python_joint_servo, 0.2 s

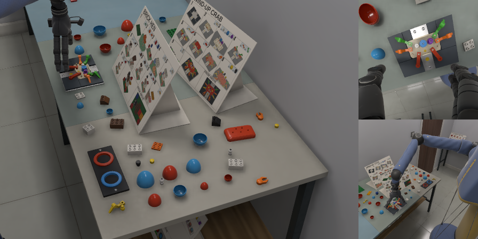R joints 95 -2 -121 84 -59 8 -46, 735 183 888, 0 1 -100, -74 -68 0, 152, tips 0 -92 176, 15 90 178, -15 90 178. Torso joints 821. Base. Camera -194 -1271 1999, 56 51 -66, 68 -74 1
arm.servo_j([1.658, -0.036, -2.106, 1.466, -1.033, 0.140, -0.798])
arm.gripper.move(0.152)
arm.move_thumb(0.000, -0.092, 0.176)
arm.move_index(0.015, 0.090, 0.178)
arm.move_middle(-0.015, 0.090, 0.178)
torso.move(0.821)
base.move(0.000, 0.000, 0.000)

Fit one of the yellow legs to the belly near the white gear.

arm.servo_j([1.665, -0.031, -2.101, 1.477, -1.037, 0.141, -0.794])
arm.gripper.move(0.136)
arm.move_thumb(0.000, -0.079, 0.176)
arm.move_index(0.015, 0.078, 0.178)
arm.move_middle(-0.015, 0.079, 0.178)
